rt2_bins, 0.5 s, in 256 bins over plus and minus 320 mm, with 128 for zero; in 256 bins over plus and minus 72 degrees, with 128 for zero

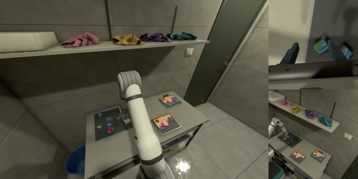R 517 -10 60, 1 0 -100, 97 25 0, 69. Base. Camera 5 115 824, 76 -32 -56, -39 -92 0

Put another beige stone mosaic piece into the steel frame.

0 142 176 128 128 129 173 96 128 128 128
